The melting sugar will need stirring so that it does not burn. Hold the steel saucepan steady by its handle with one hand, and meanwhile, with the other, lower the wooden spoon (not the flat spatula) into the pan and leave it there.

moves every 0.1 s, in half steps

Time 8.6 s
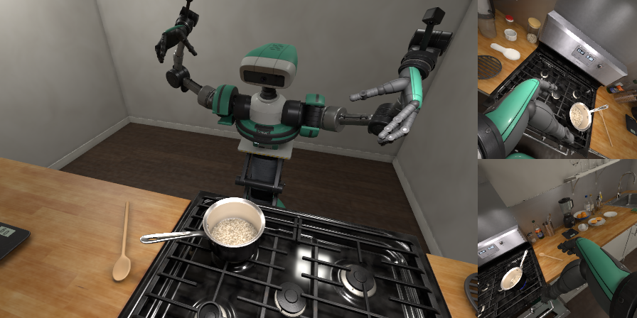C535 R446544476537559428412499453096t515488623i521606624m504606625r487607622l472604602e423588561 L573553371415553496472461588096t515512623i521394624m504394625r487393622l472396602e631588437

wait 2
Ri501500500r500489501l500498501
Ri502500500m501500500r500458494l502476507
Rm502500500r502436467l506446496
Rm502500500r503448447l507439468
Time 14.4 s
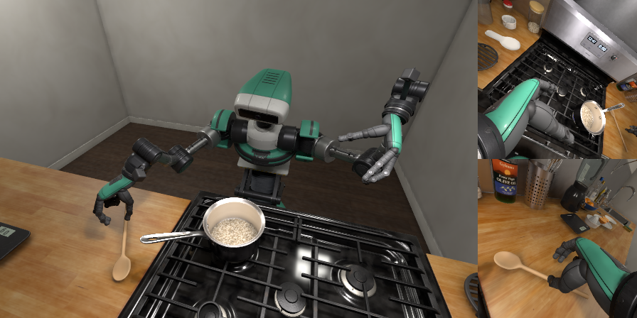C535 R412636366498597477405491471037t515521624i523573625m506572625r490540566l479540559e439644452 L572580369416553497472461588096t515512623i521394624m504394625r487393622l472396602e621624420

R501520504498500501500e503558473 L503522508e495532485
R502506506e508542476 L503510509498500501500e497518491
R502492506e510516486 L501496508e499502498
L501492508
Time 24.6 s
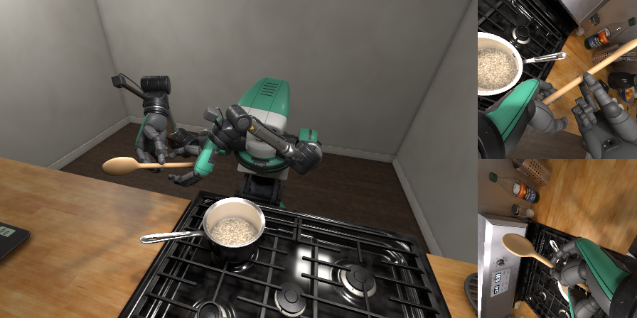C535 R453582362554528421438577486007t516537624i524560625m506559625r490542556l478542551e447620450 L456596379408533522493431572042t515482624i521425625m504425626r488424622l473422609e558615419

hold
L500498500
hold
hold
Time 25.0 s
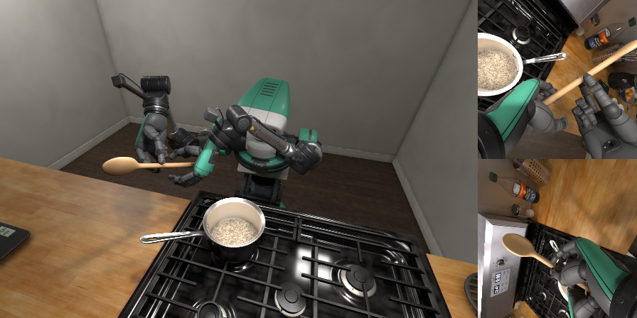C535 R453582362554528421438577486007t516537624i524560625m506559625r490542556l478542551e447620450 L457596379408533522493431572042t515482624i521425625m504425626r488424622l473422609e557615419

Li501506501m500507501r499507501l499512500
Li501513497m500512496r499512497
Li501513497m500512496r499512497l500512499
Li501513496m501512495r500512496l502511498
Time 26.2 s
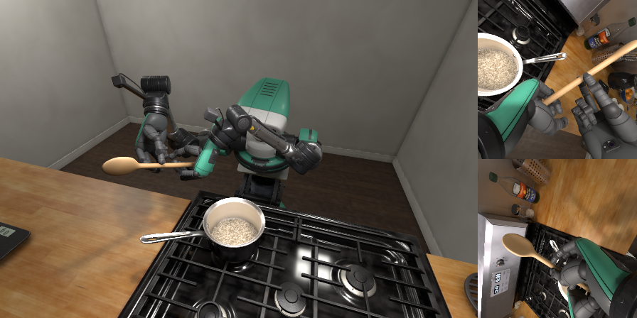C535 R454582362554528421438577486007t516537624i524560625m506559625r490542556l478542551e447620450 L457596379408533522493431572005t515482624i520464610m505461607r490460605l479458600e557615419

Li499505494m501507491r501508492l503507494
Li499502496m501507491r501507491l504507493
Li499501496m500506490r501507491l504506493
Li500501496m500506490r501506491l504506493
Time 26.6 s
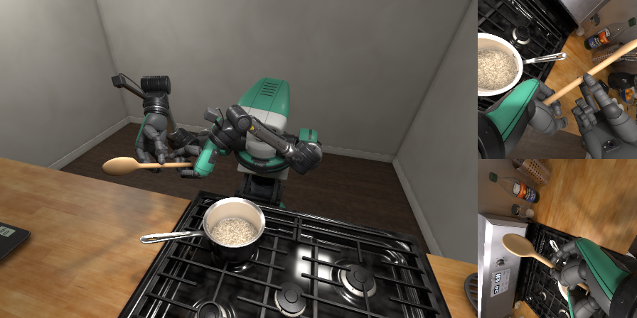C535 R454582362554528421438577486007t516538624i524560625m507559625r490542556l478542551e447620450 L457596379408533522493431572000t515482624i519469602m505471593r491471593l481468591e557615419

Li500501496m500504492r501505491l504505492
Li500501496m500502493r501505491l504504493
Li500501496m500500495r500503492l503502494
Li500501496m500499496r500501494l503501495
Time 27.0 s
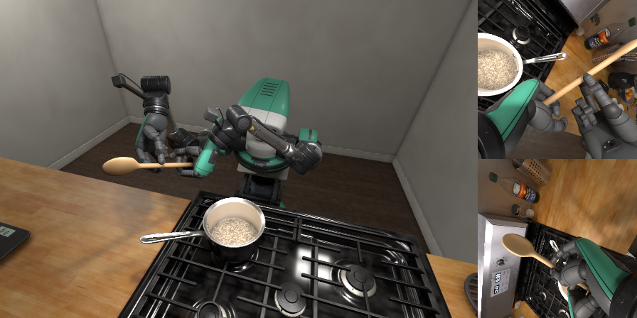C535 R454582362554528421438577486007t516538624i524560625m507559625r490542556l478542551e447620450 L457596379408533522493431572000t515482624i519470597m505473584r492476583l482473582e557615419

Li500501496m500499496r500500495l503500496
Li500500496r500500496l503500496
Li500500497m500499497r499499496l503500496
Li500500497m500498497r499499496l503500496
Li500500497m500498497r499499497l502499496
Li500500497m500498497r499499497
Rt500508497i499497499m499495498 Li500500496m500498496r499498497l502499497
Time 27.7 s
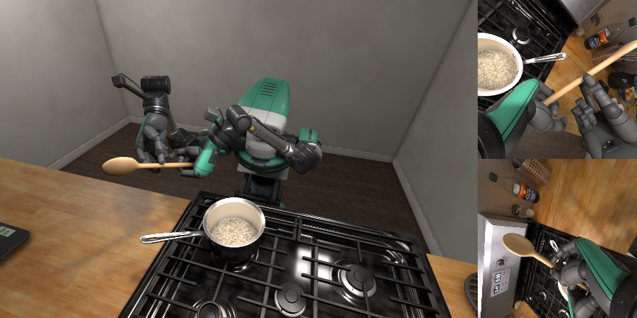C535 R454582362554528421438577486007t516538624i524560625m507559625r490542556l478542551e447620450 L456596379408533522493431572000t515482624i519471589m505470578r492475574l482473575e557615419

Rt500503499i500499499m500498499 Li500500496r500498497l502499496
Rt500499500i500501500m500501500 Li500500496m500498496r500498497l502499496
Rt500499500i500501500m500502500 Li500499497m500498497r500498497l502499496
Rt500498500i500502500m500502500 Li500499497m500498497r499498497l502499496
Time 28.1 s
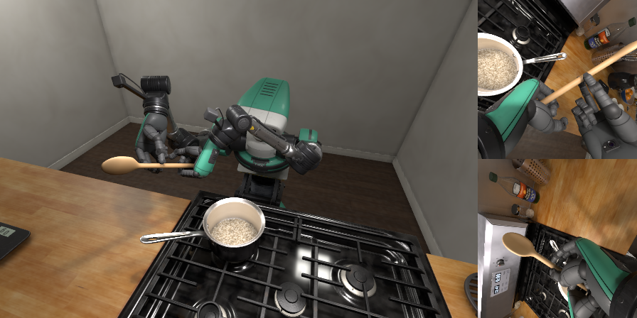C535 R454582362554528421438577486010t516536624i524561625m507561625r490542556l478542551e447620450 L457596379408533522493431572000t515482624i519470584m505467572r492472569l482472570e557615419

Rt500498500i500503500m500502500 Li500499497m500498497r499498497l502499496
Rt500494500i500506500m500505500r500499501l500499501 Li500499497m500498497r499498497l501499496
Rt499488500i500510500m500511500r500497503l500499504 Li500499496m500498497r499498497
Rt499483500i500514500m500515500r500498506l500499503 Li500499496m500498497r499498497l501499497
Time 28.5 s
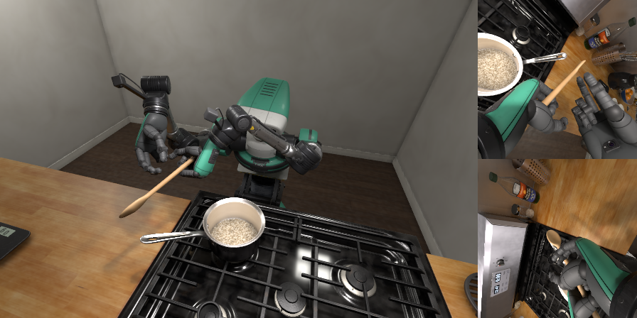C535 R454582362554528421438577486021t516530624i524567625m507566625r490541557l478541552e447620450 L457596379408533522493430572000t515482624i519469580m505465569r491470566l481471567e557615419

Ri500510500l501499505 Li500499496m500498497r499498498l501499497
Rr500500503l501499504 Li500499496m500497497r499497498l501498497
Rr500500502l501499504 Li500499497r499497498l501498497
Rr500500502 Li500499497m500497498r500497498l501498497
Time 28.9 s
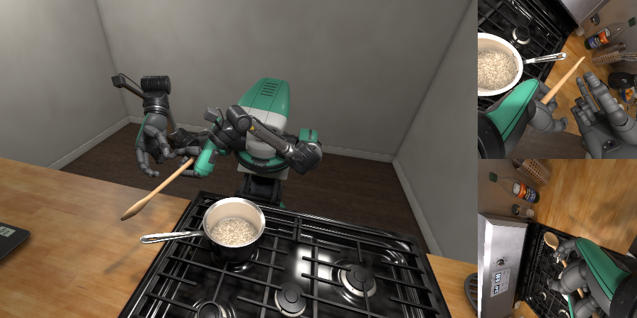C535 R454582362554528421438577486045t515517624i524577625m507578625r490540563l479539558e447620450 L457596379408533522493430572002t515482624i519467575m505462565r491466562l481469563e557615419

Rt500499501r500500502 Li500498497m500497498r500497498l501498497
Rr500500502l500500501 Li500498497m500497498r500497498l501498497
Rr500500502 Li500498497m500497498r499497498l500498497
R499498504 Li500498497m500500499l500498497
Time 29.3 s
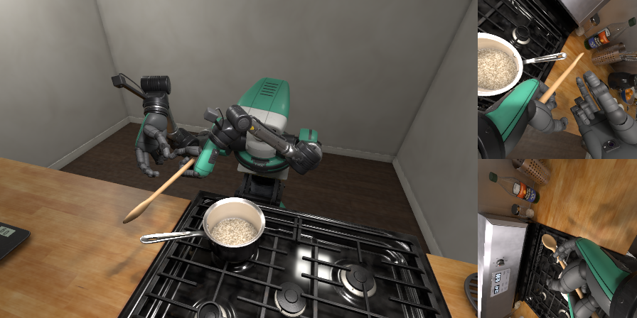C535 R454582362554528421438577486046t515516625i524577625m507578625r490540565l479539559e447620450 L456596379408533522493430572005t515482624i519465571m505458563r491463559l480466559e557615419

R487492522 Li501498497m500501500r499499499l500498497
R474486539499498503500 Li501498497m500503501
R465482551499494509500 Li501498497m500502501l500498498
R468482546498488518500 Li501498497m500500501l500498498
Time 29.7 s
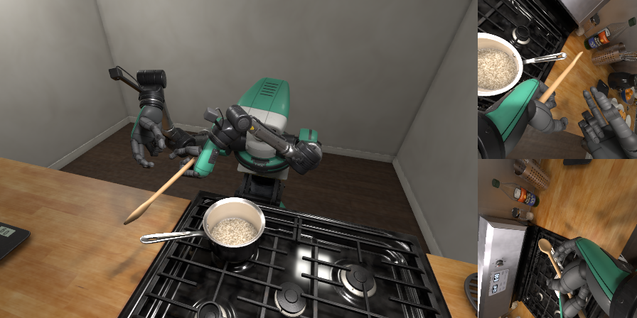C535 R449580368554530421437576485046t515516625i524577625m507578625r490540566l479539559e443621451 L456596379408533522493430572005t515482624i520463568m505461564r490462559l480464557e557615419

R482490526496484525500 Li500498497m500499500l500498498
R498500501496482531500 L502500499i500498498
R508504486497480533500 L511500494495502498500i499497498
R509504484497480533500 L519500487488506496500i499497498
